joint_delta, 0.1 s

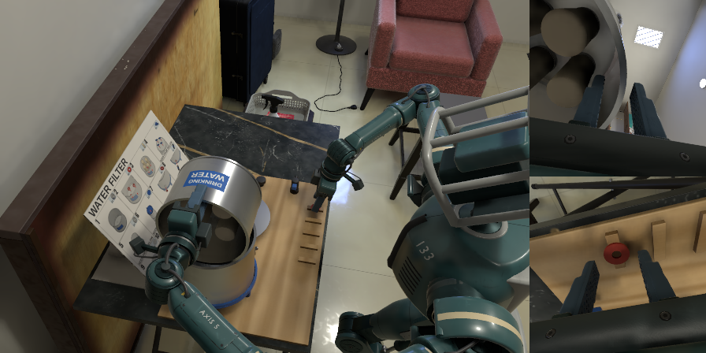R joints 97 87 -114 133 -111 69 -131, 343 -334 796, 22 1 -98, -1 100 0, 45. L joints 100 37 -91 69 -1 59 9, 568 49 1146, 0 -100 -3, 0 -3 100, 30. Torso joints 295. Base. Camera 333 682 1836, 12 -72 -69, -98 -20 3

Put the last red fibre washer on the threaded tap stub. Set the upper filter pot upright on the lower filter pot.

R479492488492476476510500 L497474504507496466502500 B500500500
